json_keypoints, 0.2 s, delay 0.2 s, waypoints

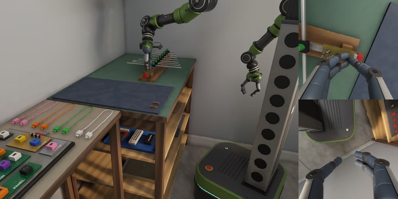R 103 -221 673, 12 0 -99, 99 0 12, 30, tips 0 -24 146, 12 23 147, -12 23 147. L 535 286 880, -1 0 -100, -54 84 0, 0, tips 0 8 145, 12 -7 147, -12 -6 145. Base. Camera -284 1235 1260, 59 -69 -42, -76 -65 0
{"right": {"points": [88.3, -221.3, 792.6, 78.0, -221.3, 670.4, 127.7, -221.1, 676.5], "thumb": [0.0, -23.9, 145.5], "index": [11.5, 23.3, 146.9], "middle": [-11.5, 23.3, 146.9]}, "left": {"points": [536.0, 285.6, 1000.3, 529.8, 294.0, 880.4, 540.6, 277.2, 880.3], "thumb": [0.0, 8.1, 144.9], "index": [11.5, -7.1, 146.6], "middle": [-11.5, -5.6, 145.5]}, "base": [0.0, 0.0, 0.000]}

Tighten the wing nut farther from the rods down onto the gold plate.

{"right": {"points": [88.7, -221.0, 792.6, 78.4, -221.0, 670.5, 128.0, -220.8, 676.5], "thumb": [0.0, -24.4, 146.2]}, "left": {"points": [536.0, 285.5, 1000.5, 535.6, 296.7, 880.6, 536.9, 276.2, 880.5], "thumb": [0.0, 4.1, 143.4], "index": [11.5, -3.2, 145.1], "middle": [-11.5, -4.2, 144.5]}, "base": [0.0, 0.1, 0.000]}
